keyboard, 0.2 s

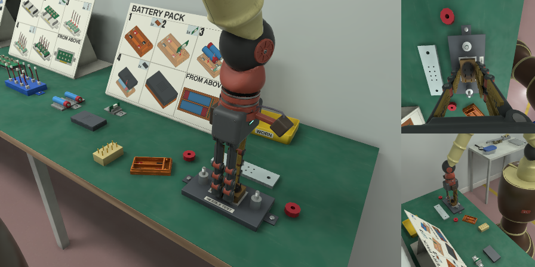R 73 410 452, 0 100 -1, -55 -1 -83, 35. Base. Camera 452, 2 55 84, 100 -4 0

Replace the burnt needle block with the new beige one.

> a1 s1 x7
